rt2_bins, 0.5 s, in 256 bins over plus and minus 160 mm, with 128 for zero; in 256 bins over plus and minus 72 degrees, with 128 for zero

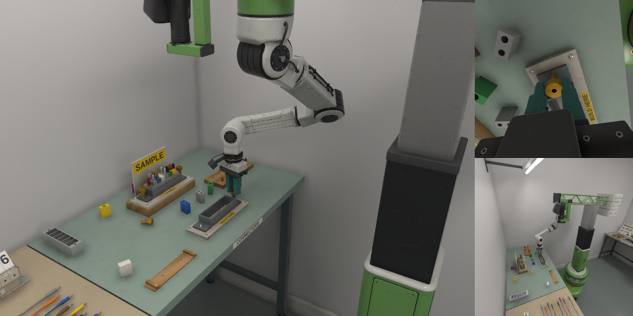R 537 -168 865, 0 0 -100, -98 22 0, 24. Base. Camera -170 939 1614, 48 -77 -43, -85 -53 -1

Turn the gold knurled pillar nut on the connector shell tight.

0 128 128 128 128 128 23 217 128 128 128
